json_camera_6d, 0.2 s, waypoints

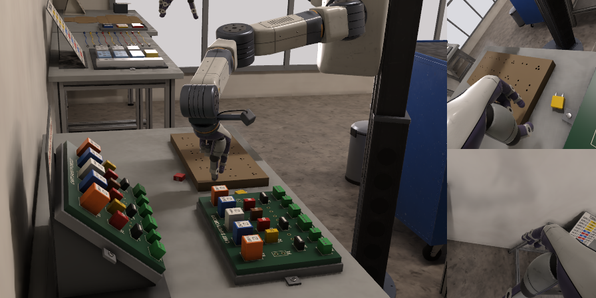R -152 -458 1888, -4 94 34, -99 -9 15, 96, tips 15 -12 123, 21 106 124, 4 106 125, -13 107 122, -28 104 102. L -13 53 1303, -5 94 35, -30 32 -90, 16, tips 15 -25 124, 16 -69 125, 7 -44 68, -10 -40 59, -22 -40 54. Base. Camera 554, 4 -94 -35
{"right": {"position": [-0.152, -0.458, 1.888], "rotation": [-0.168, 0.335, -0.927, -0.985, -0.092, 0.145], "gripper": 0.096, "thumb": [0.015, -0.012, 0.123], "index": [0.021, 0.106, 0.124], "middle": [0.004, 0.106, 0.125], "ring": [-0.013, 0.107, 0.122], "little": [-0.028, 0.104, 0.102]}, "left": {"position": [-0.013, 0.053, 1.303], "rotation": [0.952, 0.148, -0.268, -0.302, 0.316, -0.899], "gripper": 0.016, "thumb": [0.015, -0.025, 0.124], "index": [0.016, -0.069, 0.125], "middle": [0.007, -0.044, 0.068], "ring": [-0.010, -0.040, 0.059], "little": [-0.022, -0.040, 0.054]}, "base": [0.000, 0.000, 0.000]}

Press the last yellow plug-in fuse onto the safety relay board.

{"right": {"position": [-0.152, -0.458, 1.888], "rotation": [-0.168, 0.335, -0.927, -0.985, -0.091, 0.145], "gripper": 0.096, "thumb": [0.015, -0.012, 0.123], "index": [0.021, 0.106, 0.124], "middle": [0.004, 0.106, 0.125], "ring": [-0.013, 0.107, 0.122], "little": [-0.028, 0.104, 0.102]}, "left": {"position": [-0.013, 0.053, 1.303], "rotation": [0.952, 0.148, -0.268, -0.303, 0.316, -0.899], "gripper": 0.016, "thumb": [0.015, -0.025, 0.124], "index": [0.015, -0.069, 0.125], "middle": [0.007, -0.044, 0.070], "ring": [-0.010, -0.040, 0.065], "little": [-0.021, -0.039, 0.058]}, "base": [0.000, 0.000, 0.000]}
